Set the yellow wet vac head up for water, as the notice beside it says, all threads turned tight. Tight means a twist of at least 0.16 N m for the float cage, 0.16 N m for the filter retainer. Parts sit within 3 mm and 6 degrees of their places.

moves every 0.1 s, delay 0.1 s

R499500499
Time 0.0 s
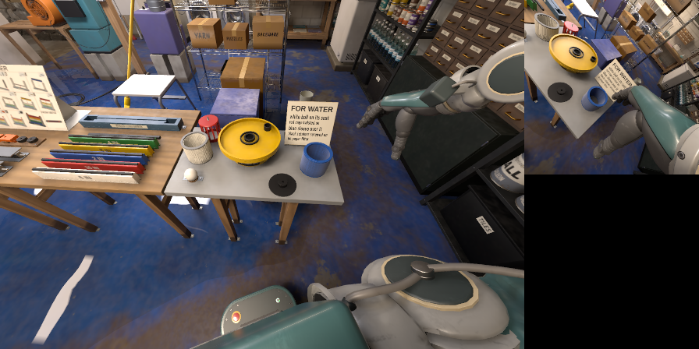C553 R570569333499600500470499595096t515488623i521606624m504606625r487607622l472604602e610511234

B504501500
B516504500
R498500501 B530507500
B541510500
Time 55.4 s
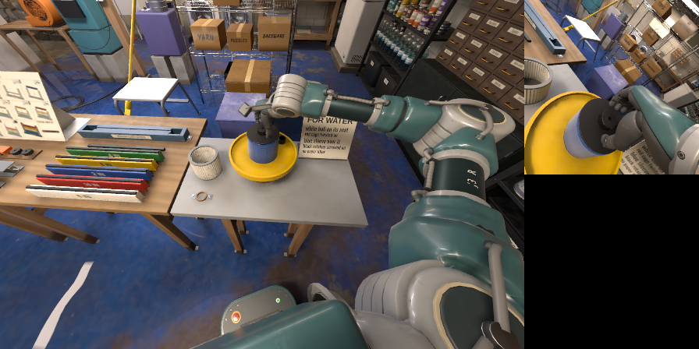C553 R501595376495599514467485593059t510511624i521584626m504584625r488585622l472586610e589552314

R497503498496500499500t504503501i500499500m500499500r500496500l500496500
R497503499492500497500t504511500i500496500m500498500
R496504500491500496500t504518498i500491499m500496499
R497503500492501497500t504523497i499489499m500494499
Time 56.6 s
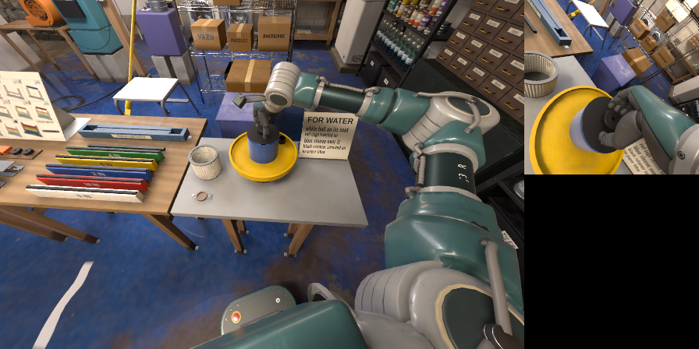C553 R500596375500600500468500595048t515515624i521578625m504578625r488578622l472581610e585551318

R500502498500504499500t500504500i500495500m500495500r500494499l500497500
R500502498499505499500t500504500i500494500m500495500r500494499l500497500
R500502498499505499500t500504500i500494500m500495500r500495500l500497500
R500502498499506499500i499493499m500501500r500496500l500497500
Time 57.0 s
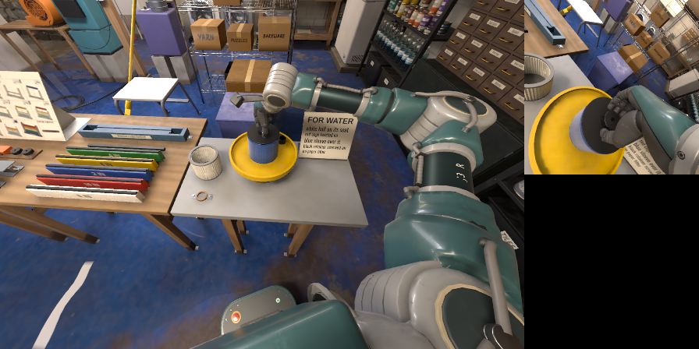C553 R500596375500600500474500597039t515520624i522575626m504572625r488571621l472577610e584551318

R500502498500507500500t499499500i499493499m500501500r500495500l500497500
R500503498500510500500i500494500r500495500l500496500
R500503498499513499500t500506499i500498499m500498499r500499500l500494500
R500503498499516499500t502520496i499491498m500494499
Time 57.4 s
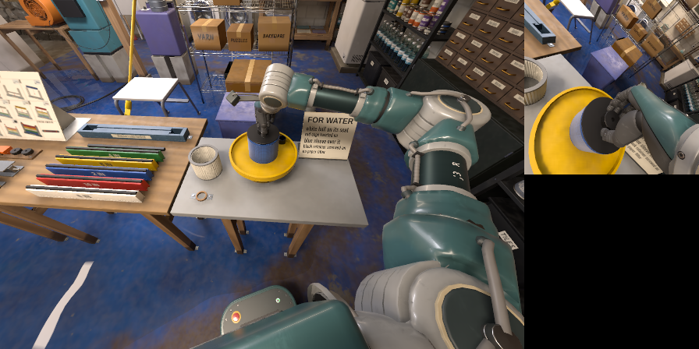C553 R500596375499600500485500599036t514520624i521569626m504572625r488564621l472573610e582551319

R501503498500519499500t503531490i499485495m500491497
R501503499500520499500t505533488i499483495m500489497
R502504499499520499500t506533488i499481494m500487496r500499500l500498500
R502504499499515499500
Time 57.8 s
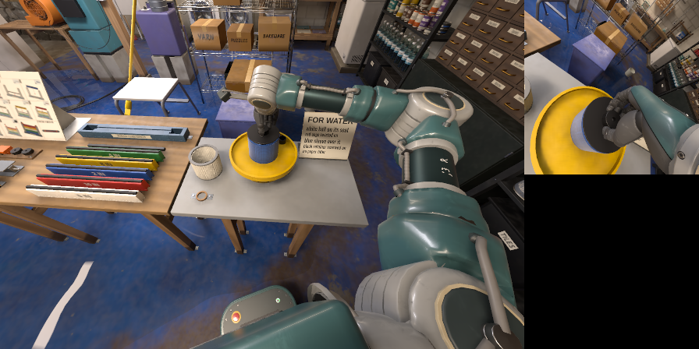C553 R500596375500600500510500599031t513525624i522568625m504573625r488565621l472568610e577551322

R502503499499510499500
R502504499499508500500
R500499499500499500500
hold
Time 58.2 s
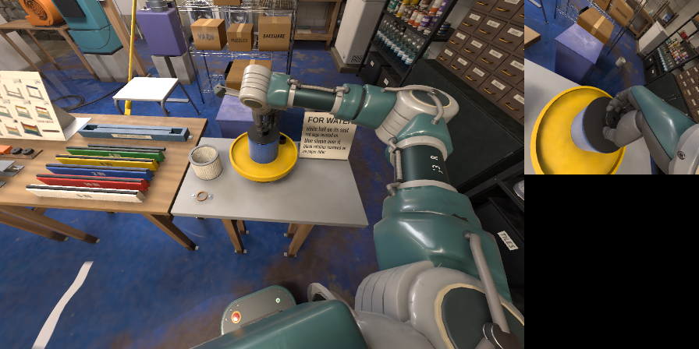C553 R500596376500600500526500596031t512525624i522568625m504573625r488564621l472567610e573551324

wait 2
Rt508533488
Rt507527491i498485496m501489497
Rt502510498i499494499m500496499
R500498499t500499500i500501500m500501500
R500493499t500499500r500502500l500502500
